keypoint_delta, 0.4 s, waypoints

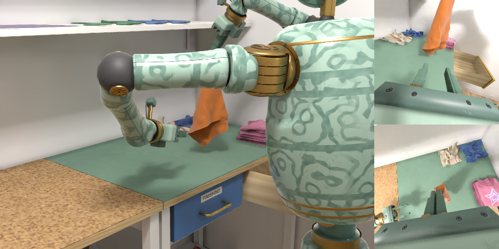R 96 120 1548, -44 82 38, 65 0 76, 2. L -33 365 1357, 49 26 83, 86 0 -51, 41. Base. Camera 1312, 0 24 97, 100 0 0

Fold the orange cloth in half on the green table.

R501501501496499497502499504 L500500500 B500500500
